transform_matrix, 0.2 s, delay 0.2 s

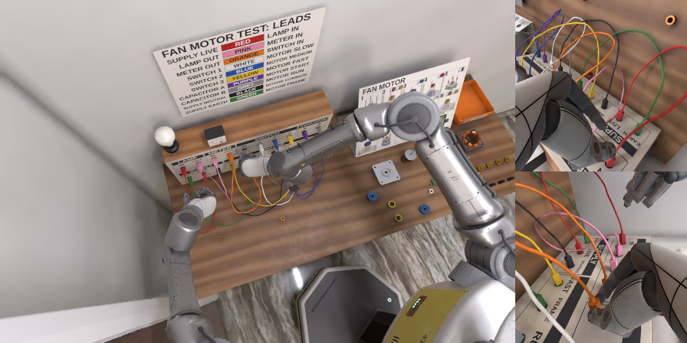R 776 -110 171, 63 -39 -67, 53 85 0, 1, tips 17 38 134, 17 62 136, 7 48 68, -11 46 60. L 817 108 197, 81 -11 -58, 46 73 50, 9, tips 15 -32 135, 16 -68 135, 7 -46 80, -11 -43 71. Base. Camera 480 174 1187, 22 -25 -94, -77 -64 -1
right matrix: -0.568 0.530 0.630 0.776 0.357 0.848 -0.392 -0.110 -0.742 0.002 -0.671 0.171; gripper: 0.001; thumb: 0.017 0.038 0.134; index: 0.017 0.062 0.136; middle: 0.007 0.048 0.068; ring: -0.011 0.046 0.060
left matrix: -0.370 0.463 0.805 0.817 0.672 0.732 -0.112 0.108 -0.641 0.500 -0.582 0.197; gripper: 0.009; thumb: 0.015 -0.032 0.135; index: 0.016 -0.068 0.135; middle: 0.007 -0.046 0.080; ring: -0.011 -0.043 0.071
base: 0.000 0.000 0.000

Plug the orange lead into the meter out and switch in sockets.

right matrix: -0.568 0.530 0.630 0.780 0.357 0.848 -0.392 -0.113 -0.742 0.002 -0.671 0.171; gripper: 0.000; thumb: 0.021 0.052 0.130; index: 0.019 0.048 0.131; ring: -0.011 0.047 0.060
left matrix: -0.370 0.464 0.805 0.817 0.672 0.732 -0.113 0.108 -0.642 0.499 -0.582 0.197; thumb: 0.016 -0.032 0.135; middle: 0.007 -0.046 0.079; ring: -0.011 -0.044 0.071
